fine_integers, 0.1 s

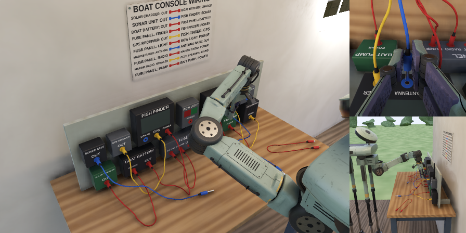R 728 -187 188, 21 0 -98, -1 100 0, 11. Base. Camera 52 596 853, 67 -48 -56, -58 -82 1
72773,-18662,18821,-104,29271,18,1139,0,0,0

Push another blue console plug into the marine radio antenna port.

73494,-18682,18821,-113,29254,17,0,-7,5,1
